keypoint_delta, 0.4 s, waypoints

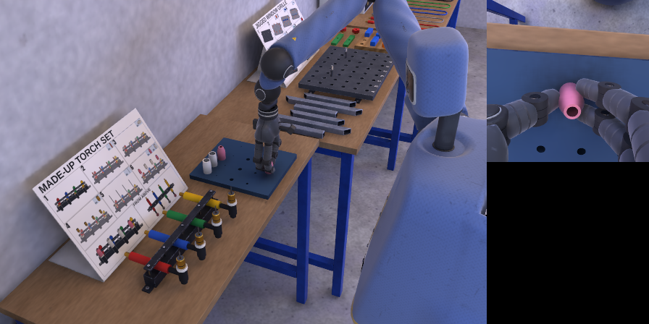R 34 967 1346, 0 100 0, -43 0 -90, 14, tips 0 -19 176, 15 18 177, -15 18 178. Base. Camera 998, -3 58 81, 100 5 0

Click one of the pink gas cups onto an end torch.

R500480501494500485506500511t500522490i500484494m500483493 B500501500
